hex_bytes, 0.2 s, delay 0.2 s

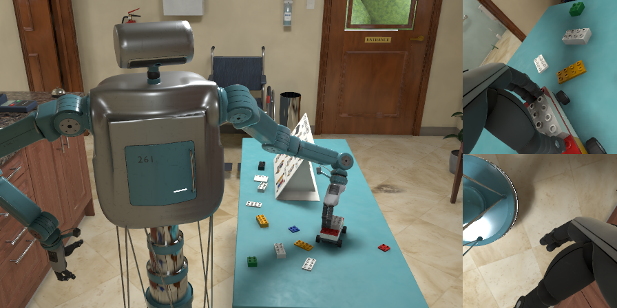R -529 941 1265, 25 55 80, -23 83 -51, 96, tips 15 -12 123, 21 106 124, 4 106 125. L 359 912 1464, 0 100 -1, 37 1 93, 62, tips 15 -8 124, 22 -84 125, 4 -84 125. Base. Camera 1707, 0 40 92, 100 0 0

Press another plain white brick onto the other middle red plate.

8008008008008008000008008008008008008008008008008008008008008008002727EF8677FF8007737FF80077F7FE800800800
